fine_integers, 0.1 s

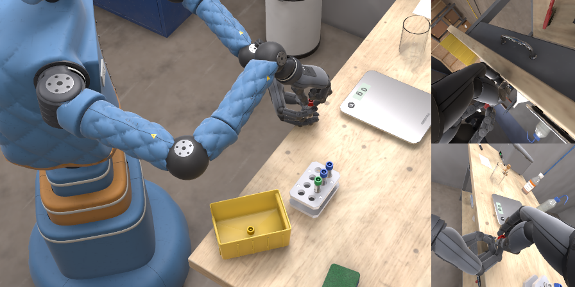R 644 -236 82, 0 0 -100, 99 11 0, 6, tips 16 35 123, 24 57 125, 6 59 124, -14 43 56. L 658 -237 30, 88 -48 -3, 46 82 33, 0, tips 27 -50 119, 25 -60 123, 6 -32 82, -13 -48 117. Camera 314 -1375 1409, 5 62 -78, 98 -17 -7
64428,-23597,8234,20944,23353,-28,627,1571,3546,12311,2440,5724,12505,560,5923,12436,-1358,4310,5645,65797,-23748,2991,6552,14652,-1262,0,2710,-4970,11884,2475,-6027,12282,560,-3217,8191,-1275,-4821,11737

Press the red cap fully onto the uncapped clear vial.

64506,-23582,8157,24947,19046,-45,0,2098,6604,10847,2242,3953,11724,560,4414,11650,-1350,4319,5647,65863,-23688,2917,6528,14659,-1263,19,2648,-6477,11026,2373,-4764,11828,560,-3778,9217,-1177,-3931,11151
